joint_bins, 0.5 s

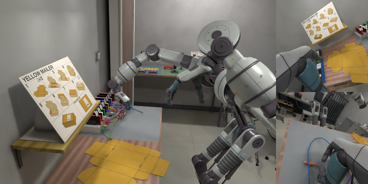R joints -46 139 25 68 -23 78 41, 677 -461 17, -7 -6 -100, -67 74 1, 6, tips 24 39 134, 26 77 136, 9 54 92. L joints 27 82 49 130 92 -102 35, 458 449 479, 0 0 -100, -100 0 0, 119, tips 21 14 152, 30 -130 154, 6 -130 154. Torso joints 422. Base. Camera 746 1272 825, -9 -93 -35, -100 9 2

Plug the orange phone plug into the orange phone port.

125 127 126 129 123 126 119 13 128 128 128 128 128 128 128 128 128 128 128 128 128 128 128 128 255 128 128 128 128 128 128 128 128 128 128 128 128 128
